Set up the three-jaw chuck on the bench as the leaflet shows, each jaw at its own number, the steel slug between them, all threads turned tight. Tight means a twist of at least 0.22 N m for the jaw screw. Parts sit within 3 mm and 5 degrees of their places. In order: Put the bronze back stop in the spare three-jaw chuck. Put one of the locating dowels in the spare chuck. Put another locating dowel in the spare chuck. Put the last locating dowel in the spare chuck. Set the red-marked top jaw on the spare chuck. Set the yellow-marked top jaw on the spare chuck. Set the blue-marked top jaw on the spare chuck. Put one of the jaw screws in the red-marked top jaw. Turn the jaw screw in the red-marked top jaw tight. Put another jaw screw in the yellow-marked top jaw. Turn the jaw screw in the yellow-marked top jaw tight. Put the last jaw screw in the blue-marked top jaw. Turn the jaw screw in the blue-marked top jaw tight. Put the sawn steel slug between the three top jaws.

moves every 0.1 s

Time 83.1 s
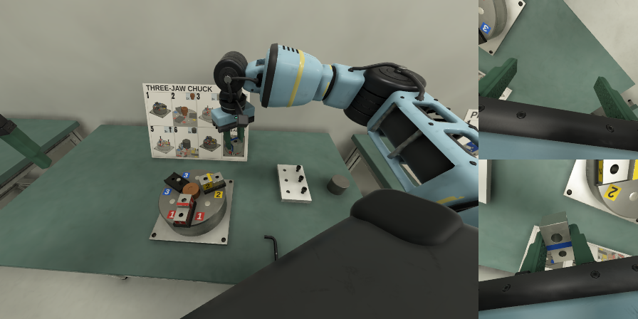C547 R493588345501600500415501448032e569539327 L399556290500600500410500456110e374525221 E474546

R444496468500483500500e451497501
R444498468500483501500e450497498
R445499467500483500500
R445498468500484501500
R447504469500484500500
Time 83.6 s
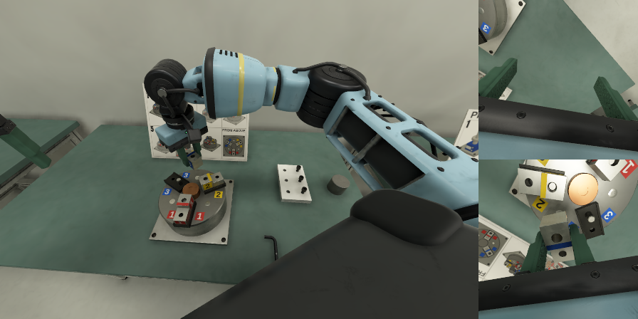C547 R463588328500600499435500424032e542538325 L399556290500600500410500456110e374525221 E474546

R459511477500487500500
R473516484501491501500
R488513493500495501500
R497504498
hold
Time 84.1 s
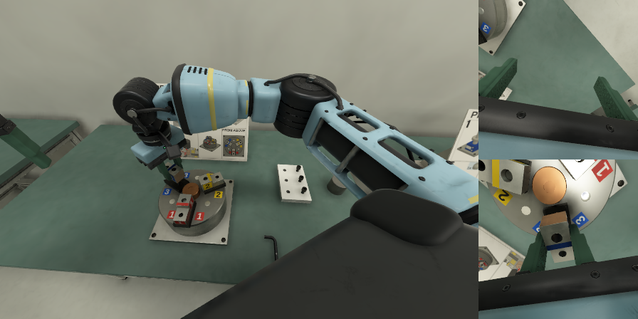C547 R453593322500600499444500417032e529541321 L399556290500600500410500456110e374525221 E474546

hold
R501503500
R501508500501500501500
R501510500
R500509500
R500508499
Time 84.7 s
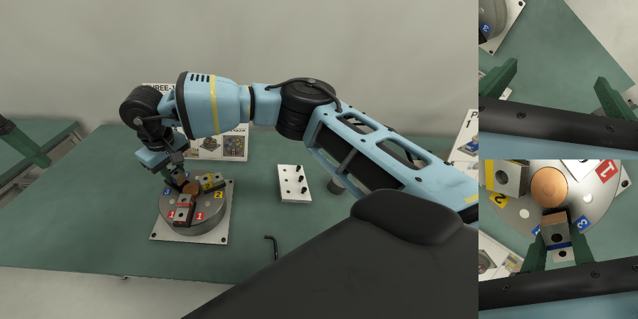C547 R453597322499600500444500417032e530543322 L399556290500600500410500456110e374525221 E474546

R500508499
R500509500
R500508500
R500504500
hold
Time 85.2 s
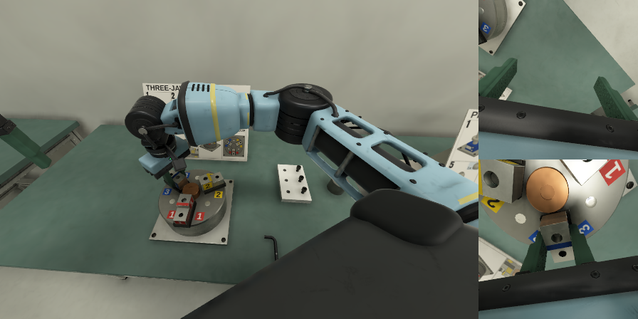C547 R453602322499600500444500417032e530546322 L399556290500600500410500456110e374525221 E474546

hold
R500501500500500500510
hold
hold
hold
hold
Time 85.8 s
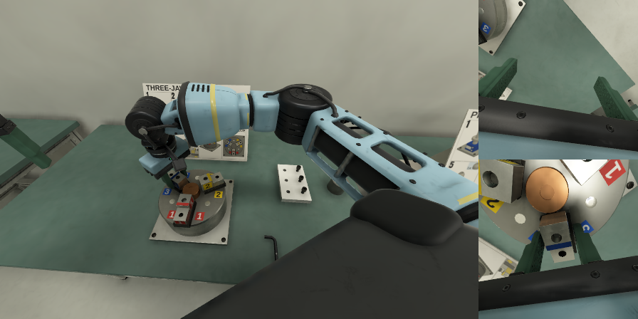C547 R453602322499600500444500417042e530546322 L399556290500600500410500456110e374525221 E474546

hold
R500483500
R504468500
R523469501500501500500
R546481501e545487513
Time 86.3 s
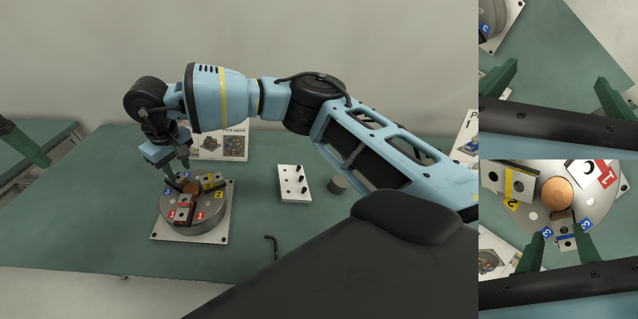C547 R457593322499600500444500417042e534541323 L399556290500600500410500456110e375525221 E474546

R561491502499502500500
R567496502499502500488
R569501502
R569502502499501499500
R569504501499502499500
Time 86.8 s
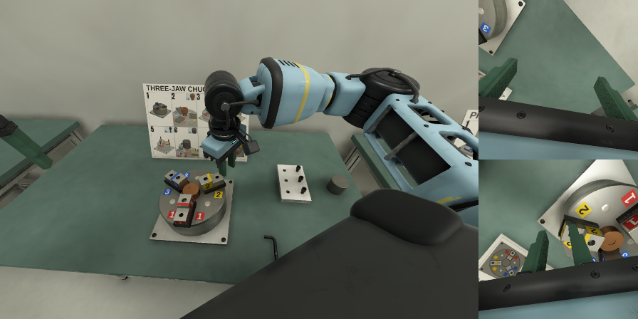C547 R495591323499600500442500419030e568541328 L399557291500600500410500456110e374525221 E474546

R569505501e569501487
R569506502500502499500
R568508502
R568512502499501499500
R567515502499502499500
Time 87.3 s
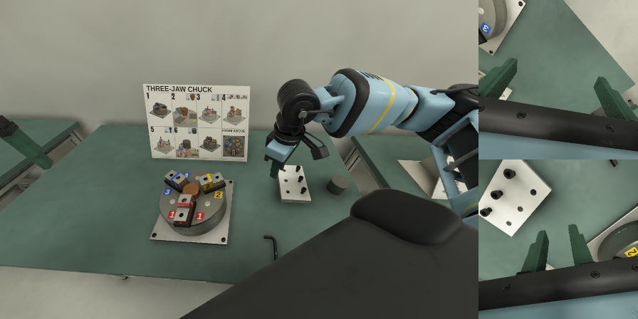C547 R531596324499600500439500421030e604544316 L399557291500600500410500456110e374525221 E474546

R565522502
R559528502500501500500
R543534501500501500500
R526535500500501499500
R511523500
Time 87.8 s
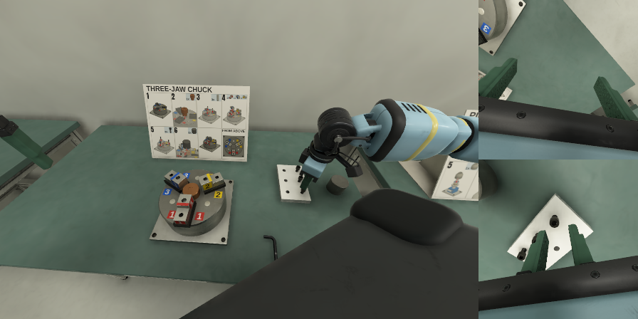C547 R555612325500600500437500422030e626549298 L399557291500600500410500456110e374525221 E474546

R503508500
hold
hold
R501510502
R501519503
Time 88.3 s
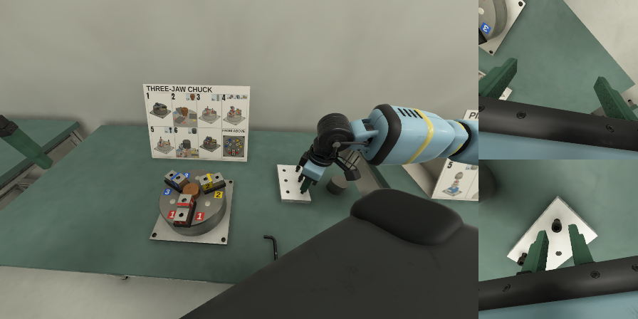C547 R555615325500600500437500422030e626550298 L399557291500600500410500456110e374525221 E474546

R501521502
R501516501
R500509500
hold
hold
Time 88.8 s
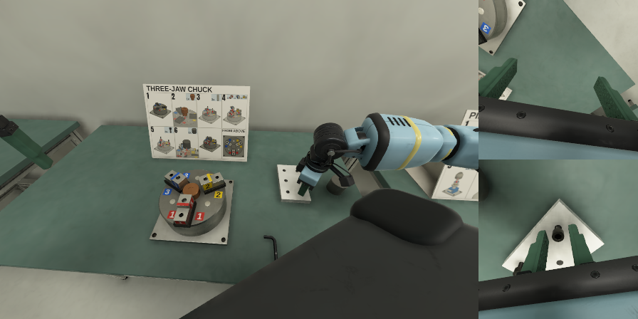C547 R555621326500600500437500422030e625551298 L399557291500600500410500456110e374525221 E474546

R500499500500500500470
hold
hold
hold
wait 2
R500486500
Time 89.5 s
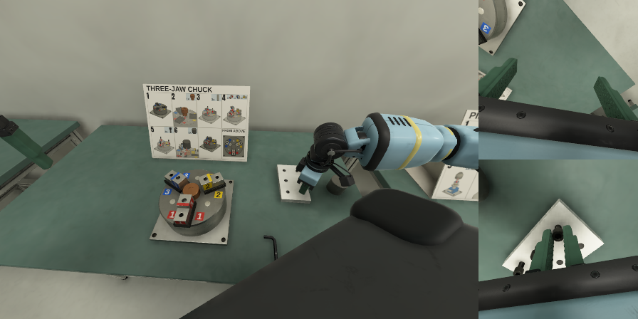C547 R555621326500600500437500422015e625551298 L399557291500600500410500456110e374525221 E474546

R500471500
R498459499500497500500
R492453498500494500500
R478452493500491500500e487488516
R463457488500490500500e473486528
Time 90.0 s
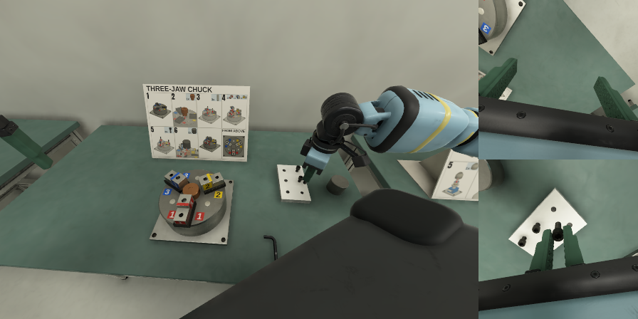C547 R551599324499600500444500417015e624547300 L399556291500600500410500456110e374525221 E474546

R452465484500490499500e463485536
R445474481499490500500
R442482480499490500500
R441486479500490500500
R440490479500490500500e438488529
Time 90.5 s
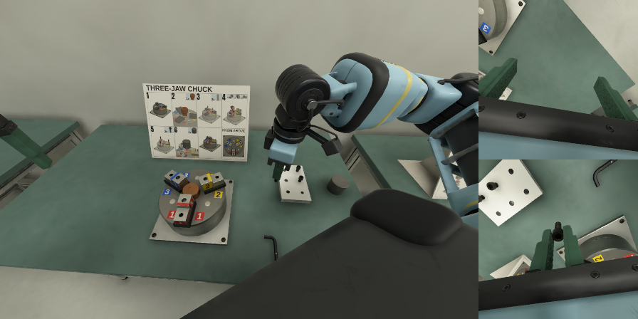C547 R522586314501600501460501408015e598540319 L399556290500600500410500456110e374525221 E474546

R439492479500490501500e435487522
R439494479500490501500e435488516
R439495479500490501500
R440499479500490501500
R440500480500490501500
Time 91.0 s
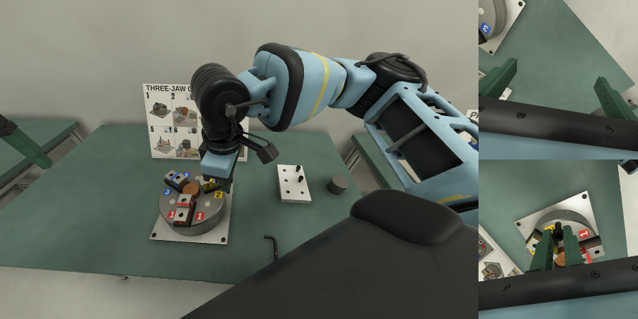C547 R490582303500600500478500402015e562534327 L399556290500600500410500456110e374525221 E474546

R439502480500490500500e437496494
R442505481500490500500
R455513485501492501500
R471520491500494501500
R487515497500497501500
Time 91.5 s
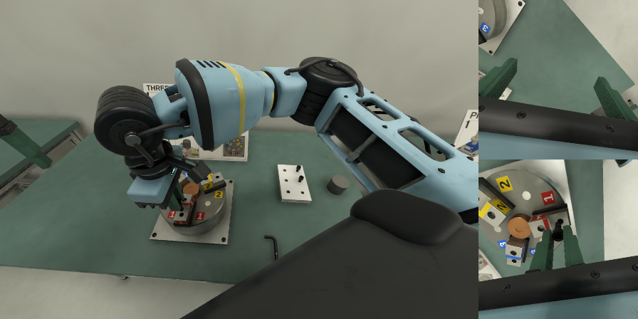C547 R464587294501600500494500400015e535536323 L399556290500600500410500456110e374525221 E474546

R497506500
hold
hold
R501505501
R501510501
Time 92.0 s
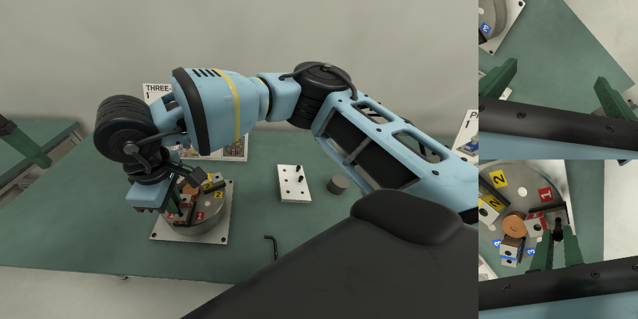C547 R463589294500600500495500400015e534537323 L399556290500600500410500456110e374525221 E474546

R501512500
R501510500
R501510500
R500510500
R500510500
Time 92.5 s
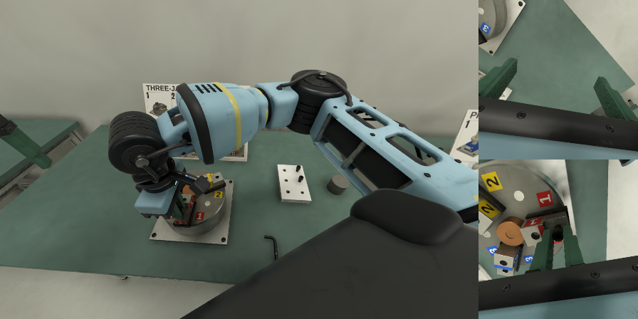C547 R463595294500600500495500400015e534540323 L399556290500600500410500456110e374525221 E474546

R500509500
R500506500
hold
hold
R501501500500524500500
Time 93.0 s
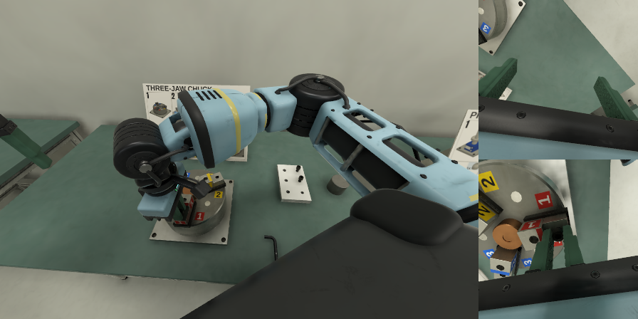C547 R463598294500600500495500400015e534542323 L399556290500600500410500456110e374525221 E474546

R501501500500549500500e500498500
R501501500500559500500
R501501500500559500500e499494499
R501501500500559500500
R501501500500559500500
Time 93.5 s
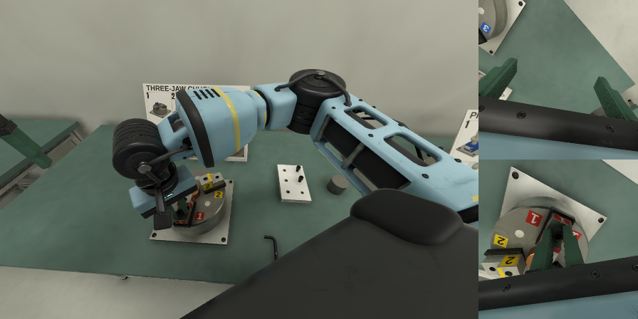C547 R463598294501600501413501451015e534540323 L399556291500600500410500456110e374525221 E474546

R500501500500560500500
R500501500500560500500
R500501500500559500500e501495500
R500501500500559500500
R500501500501559500500
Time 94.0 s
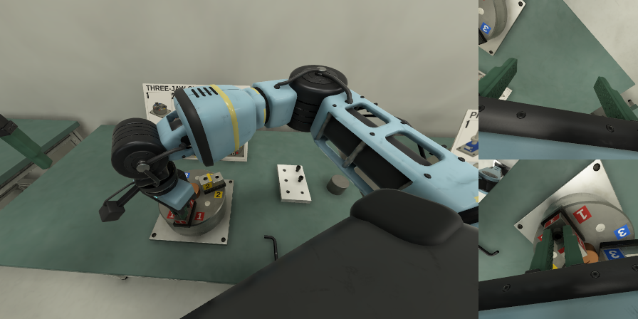C547 R463598294502600500417502555015e533538323 L399556290500600500410500456110e374525221 E474546

R500501500501559500500
R500501500500559500500e499495499
R500501500500559500500
R500501500501559500500
R500501500501559500500
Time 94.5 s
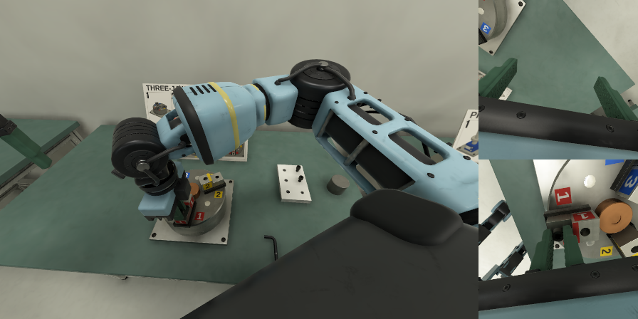C547 R463598294502600499511501599015e533536322 L399556290500600500410500456110e374525221 E474546

R500501501501559500500e500493499
R500501501501559500500
R500501501501559500500
R500501501501559500500e501492499
R500501501501559500500
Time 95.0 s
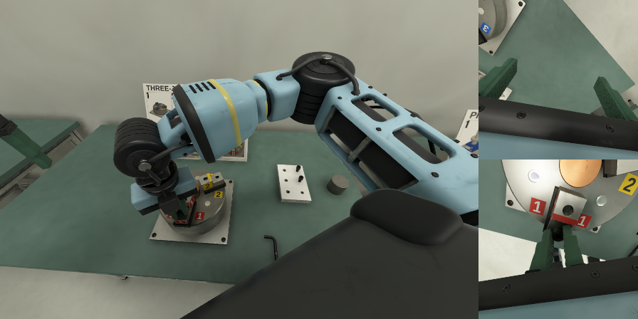C547 R463598294501600498594500535015e534533322 L399556291500600500410500456110e374525221 E474546

R500501501501559500500
R500501501500559500500e499491498
R500501501500555500500
R501501501500535500500
hold
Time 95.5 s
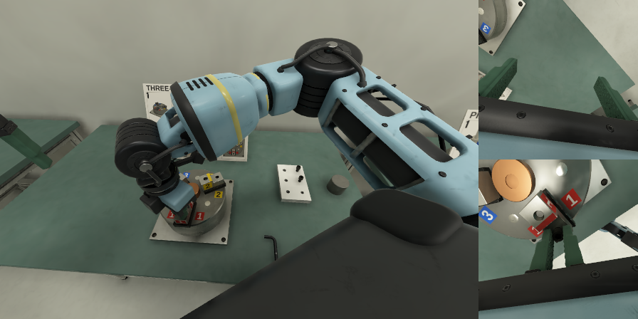C547 R463598294500600499583500444015e534529321 L399556290500600500410500456110e374525221 E474546

hold
hold
R501502501500500499510
R501502501500500499505
hold
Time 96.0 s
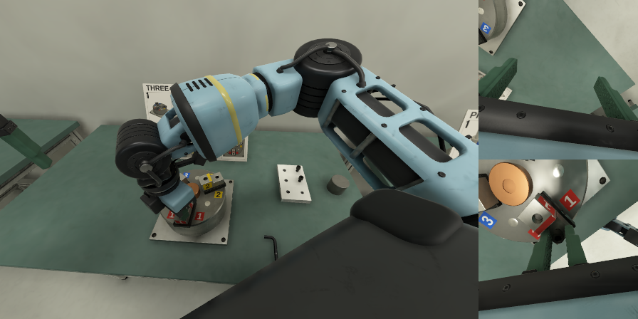C547 R463599294501600499582499443020e533529321 L399556290500600500410500456110e374525221 E474546

hold
R499497500501486500500
R499492500501463500500
R500491500500446500500
R500496500500441500500
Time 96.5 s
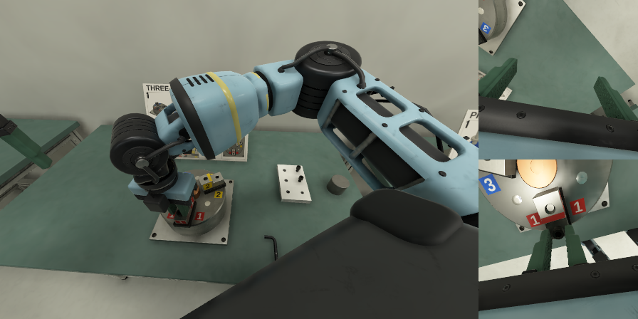C547 R463596294501600499600499497020e534530321 L399556290500600500410500456110e374525221 E474546

R500500500500440500505
R500500500500440500500
R500499500500440500500e501503501
R500500500500440500500
R500500500500440500500
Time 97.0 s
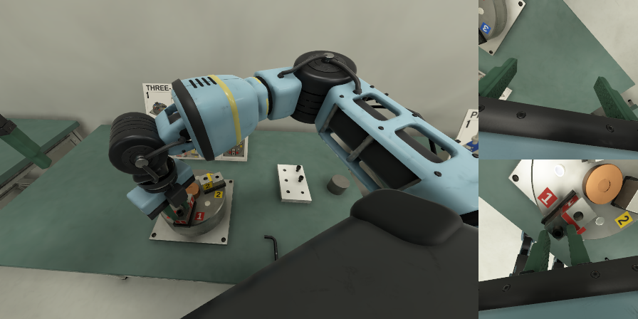C547 R463596294501600499546500589025e534533322 L399556290500600500410500456110e374525221 E474546

R500501500500440500500
R500500500500440500500
R500500500500440500500
R500500500500440500500
R500500500500440500500e500501500
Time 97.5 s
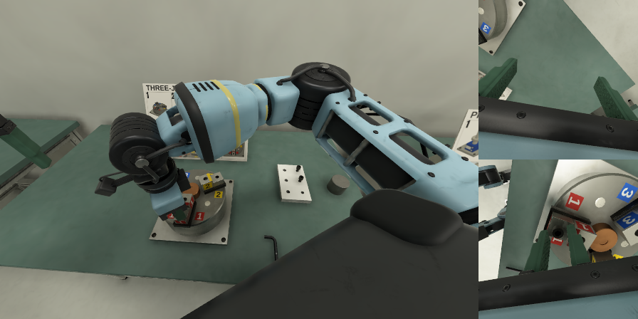C547 R463596294501600500441501581025e534537323 L399556290500600500410500456110e374525221 E474546

R500502500500441500500
R500503500500440500500
R500505500500440499500
R500504500500440500500
R500504499500453500500
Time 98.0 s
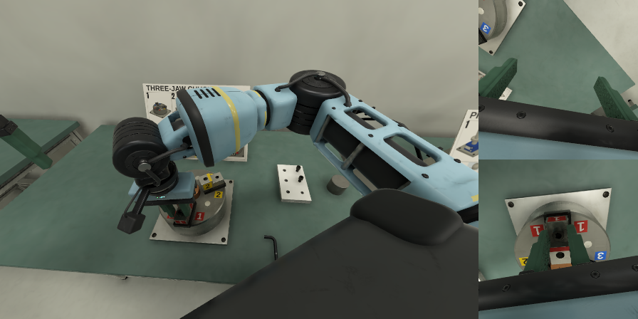C547 R463598294501600500401500485025e534540323 L399557290500600500410500456110e374525221 E474546

R500502500500477500500
R500500500500494500475
R500500500
hold
hold
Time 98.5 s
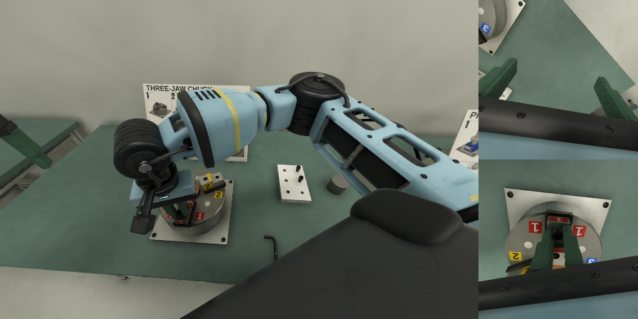C547 R463598294501600500404500474015e534541323 L399556290500600500410500456110e374525221 E474546

R500500500500513500500
R500500500500537500500
R500500500500554500500e499493499
R500500500500559500500
R500500500500560500500
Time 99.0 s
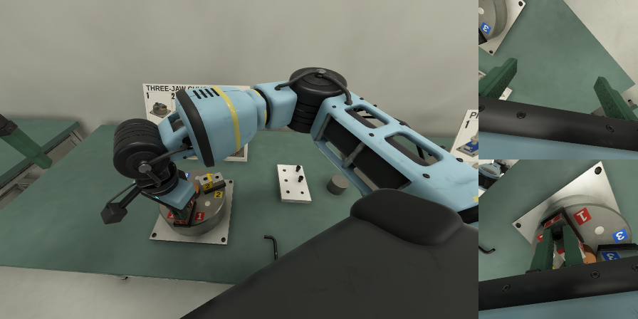C547 R463598294501600500414501551015e534539323 L399556291500600500410500456110e374525221 E474546

R500500500500560500500
R500500500500560500500
R500500500500560500500e499494499
R500500500500560500500
R500500500500561500500
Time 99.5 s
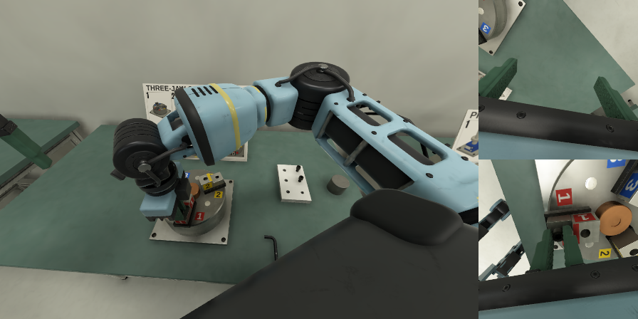C547 R463598294501600499508501600015e534537323 L399556290500600500410500456110e374525221 E474546

R500500501501560500500
R500500501501560500500e500493499
R500500501500560500500
R500500501501560500500
R500500501501561500500e498492498
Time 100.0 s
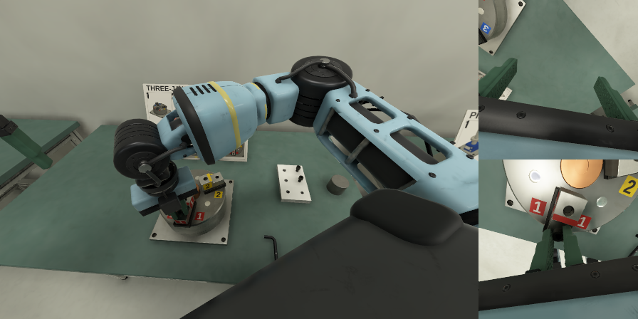C547 R463598294501600499588500547015e533535322 L399557291500600500410500456110e374525221 E474546

R500500501500560500500
R500500501500560500500
R500500501501560500500e499491498
R500500501501547500500
R500500501500523500500
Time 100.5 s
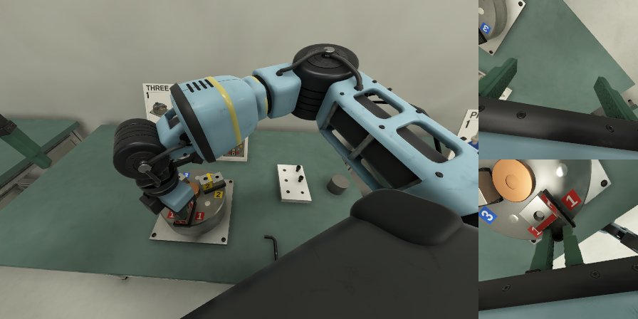C547 R463598294501600499583499444015e533531322 L399556290500600500410500456110e374525221 E474546

hold
hold
R500500501501500500510
R500500501500500500505
hold
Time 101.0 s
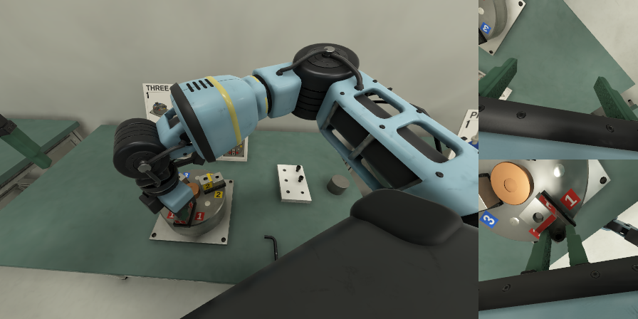C547 R463598294501600499582499442020e533531321 L399556290500600500410500456110e374525221 E474546

hold
R500499500501495500500
R500496499500475500500
R500492499500453500500
R500494500500442500500
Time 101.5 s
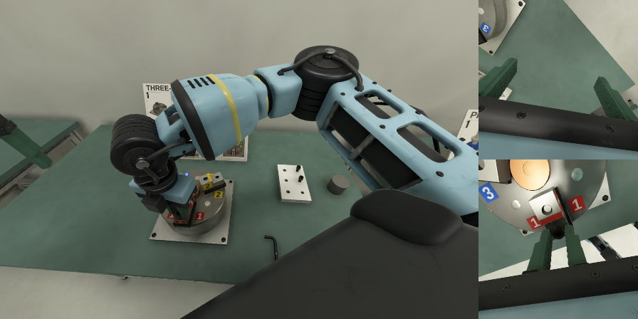C547 R463596294501600500599499486020e534531322 L399556290500600500410500456110e374525221 E474546

R500498500500440500505
R500500500500440500500e500506501
R500500500500440499500
R500500500500440500500
R500501500500440500500
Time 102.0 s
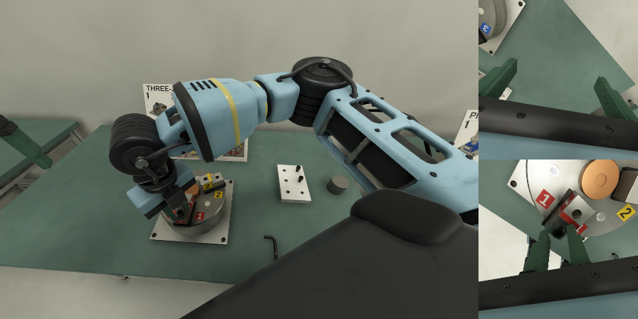C547 R463596294501600500557500582025e534535322 L399557291500600500410500456110e374525221 E474546

R500500500500440500500
R500500500500440500500e499502500
R500500500500440500500
R500500500500440500500
R500499500500440500500
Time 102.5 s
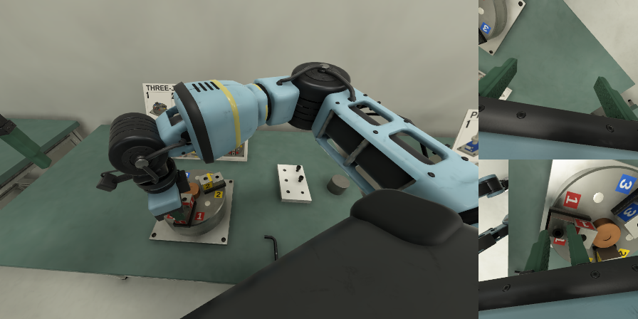C547 R463596294501600500451500587025e534537323 L399556290500600500410500456110e374525221 E474546

R500501500500440499500
R500502500500440499500
R500504500499440500500
R500506500499440500500e502504501
R500506500500444500500
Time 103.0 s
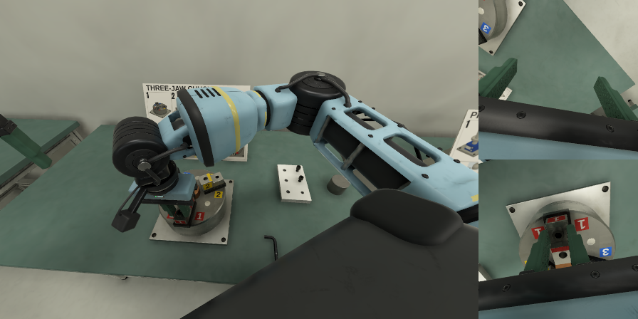C547 R463598294501600499400501495025e534541323 L399556290500600500410500456110e374525221 E474546

R500503500500464500500
R500501499500487500475
R500500500
hold
hold
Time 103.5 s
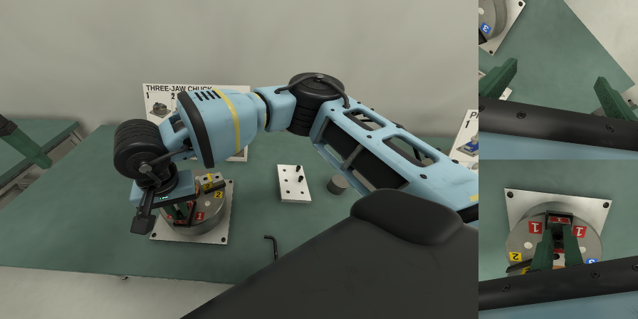C547 R463598294501600500404501474015e534541323 L399556290500600500410500456110e374525221 E474546

R500500500500504500500
R500500500500525500500
R500500500500547500500
R500500500500558500500
R500500500500560500500
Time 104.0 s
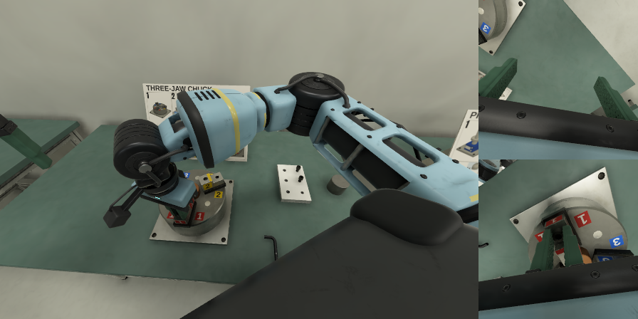C547 R463598294501600500409501541014e534541323 L399556290500600500410500456110e374525221 E474546

R500500500500560500500e501494500
R500500500500560500500
R500500500500560500500
R500500500500560500500
R500500501501560500500e499494499
